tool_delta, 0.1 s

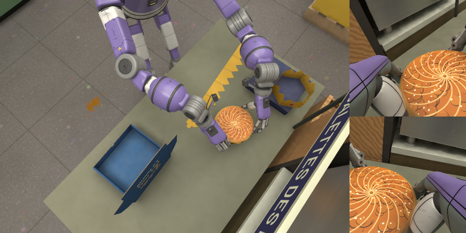R 185 961 252, 27 95 18, 52 1 -86, 96, tips 14 -10 123, 21 104 125, 4 104 125, -13 104 122. L 307 961 315, -30 95 -12, -40 -1 91, 96, tips 15 9 124, 20 -102 125, 4 -104 125, -12 -104 122. Base. Camera 1018, 0 95 32, 100 0 0

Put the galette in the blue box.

R507500503500500500500t501500501i500500500m500500500 L507501504500500500500t500500500i501498500r500500500 B500500500
